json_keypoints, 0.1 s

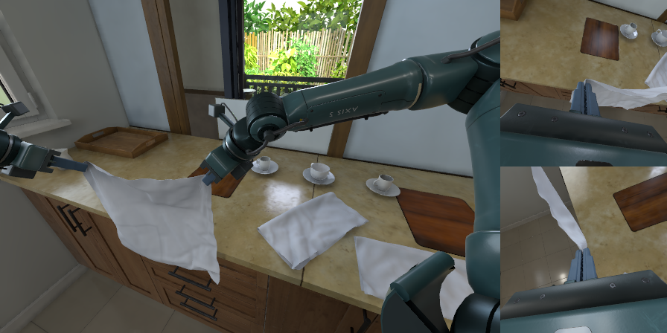R 478 -106 282, 51 39 -77, 60 -80 0, 2. L 663 177 285, 49 -53 -69, -73 -69 1, 2. Head -25 31. Camera 111 -38 532, 78 -36 -52, -42 -91 0
{"right": {"points": [416.8, -153.0, 373.7, 471.8, -97.5, 282.0, 484.8, -114.8, 281.9]}, "left": {"points": [603.8, 240.7, 367.7, 655.3, 169.7, 285.0, 671.0, 184.6, 284.9]}, "head": [-0.436, 0.542]}

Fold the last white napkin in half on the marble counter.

{"right": {"points": [448.1, -167.3, 374.4, 503.7, -113.7, 282.0, 515.6, -129.7, 282.0]}, "left": {"points": [619.7, 231.8, 365.7, 676.1, 161.5, 285.8, 690.1, 175.9, 285.6]}}
